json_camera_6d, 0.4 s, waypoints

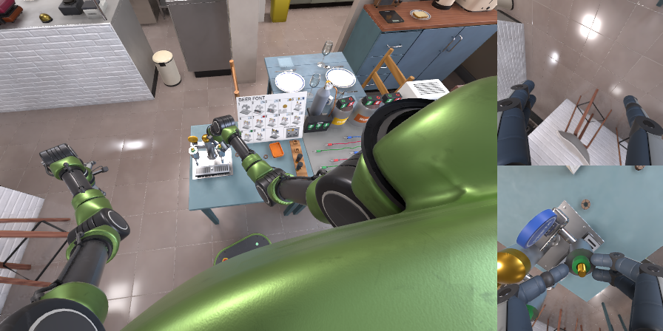R -155 -100 990, 3 47 88, 84 47 -28, 29, tips 0 -23 130, 12 22 131, -12 23 131. L -688 60 833, -35 10 93, 36 93 3, 126, tips 0 75 145, 12 -74 147, -12 -74 147. Base. Head -27 63. Camera 1816, 0 -45 -89
{"right": {"position": [-0.155, -0.100, 0.990], "rotation": [0.549, -0.747, 0.376, 0.836, 0.474, -0.278], "gripper": 0.029, "thumb": [0.000, -0.023, 0.130], "index": [0.012, 0.022, 0.131], "middle": [-0.012, 0.023, 0.131]}, "left": {"position": [-0.688, 0.060, 0.833], "rotation": [0.864, -0.350, 0.362, 0.364, 0.931, 0.033], "gripper": 0.126, "thumb": [0.000, 0.075, 0.145], "index": [0.012, -0.074, 0.147], "middle": [-0.012, -0.074, 0.147]}, "base": [0.000, 0.000, 0.000], "head": [-0.464, 1.100]}

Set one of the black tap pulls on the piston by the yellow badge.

{"right": {"position": [-0.155, -0.098, 0.960], "rotation": [0.541, -0.751, 0.378, 0.840, 0.467, -0.275], "gripper": 0.029, "thumb": [0.000, -0.023, 0.130], "index": [0.012, 0.023, 0.131], "middle": [-0.012, 0.022, 0.131]}, "left": {"position": [-0.688, 0.060, 0.833], "rotation": [0.864, -0.350, 0.362, 0.364, 0.931, 0.033], "gripper": 0.126, "thumb": [0.000, 0.075, 0.145], "index": [0.012, -0.074, 0.147], "middle": [-0.012, -0.074, 0.147]}, "base": [0.000, 0.000, 0.000], "head": [-0.467, 1.100]}
